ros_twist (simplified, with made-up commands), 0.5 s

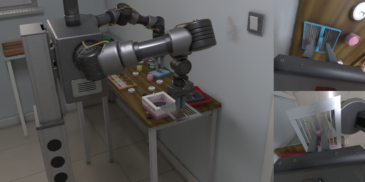R 454 -174 884, 0 0 -100, -100 -8 0, 11. L 626 460 834, 0 0 -100, -96 -29 0, 32. Base. Camera -133 -1324 1592, 29 86 -43, 94 -34 -5

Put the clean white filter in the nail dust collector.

right_twist: {linear: {x: 0.000, y: 0.000, z: 0.000}, angular: {x: 0.00, y: 0.00, z: 0.00}}
right_gripper: {position: 0.008}
left_twist: {linear: {x: 0.000, y: 0.000, z: -0.039}, angular: {x: 0.00, y: 0.00, z: -0.01}}
left_gripper: {position: 0.032}
cmd_vel: {linear: {x: 0.000, y: 0.000}, angular: {z: 0.000}}
